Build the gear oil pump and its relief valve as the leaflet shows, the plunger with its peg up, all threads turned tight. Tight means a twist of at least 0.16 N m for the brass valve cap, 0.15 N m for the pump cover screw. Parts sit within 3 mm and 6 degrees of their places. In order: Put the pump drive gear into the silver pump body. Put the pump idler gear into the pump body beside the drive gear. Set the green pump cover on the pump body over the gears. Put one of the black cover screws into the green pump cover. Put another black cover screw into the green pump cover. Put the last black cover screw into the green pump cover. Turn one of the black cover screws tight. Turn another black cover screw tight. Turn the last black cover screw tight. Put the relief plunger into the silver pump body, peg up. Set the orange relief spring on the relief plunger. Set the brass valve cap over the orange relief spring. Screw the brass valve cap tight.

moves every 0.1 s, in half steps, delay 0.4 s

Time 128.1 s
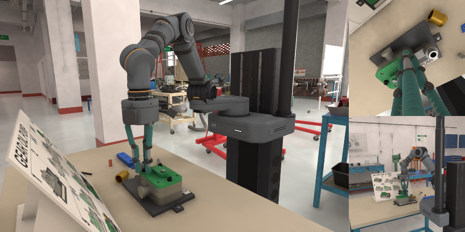C510 R477561392500600500430500571019e505459436

hold
hold
R500498497500508500500
R500498497500516500500
R500498497500518500500
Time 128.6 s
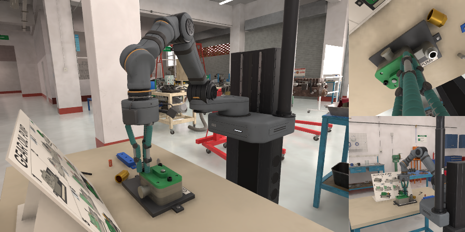C510 R477562392500600500430500571012e505459436

R500500500500492500500
hold
hold
hold
hold
